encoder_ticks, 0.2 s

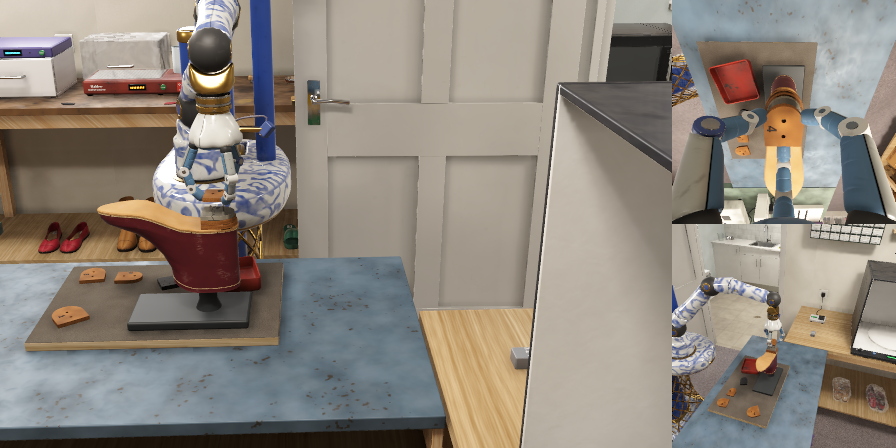R joints -22 37 -23 66 14 79 32, 605 86 261, 1 0 -100, 86 -52 1, 44, tips 0 -29 145, 24 15 145, -28 15 145. Torso joints 588. Base. Camera 1903 212 721, -93 6 -37, 6 100 0
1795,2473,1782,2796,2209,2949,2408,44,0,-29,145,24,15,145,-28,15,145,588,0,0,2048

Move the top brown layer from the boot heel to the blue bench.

1772,2487,1788,2761,2209,2970,2446,29,0,-4,132,-7,-4,125,8,-5,123,588,0,0,2048
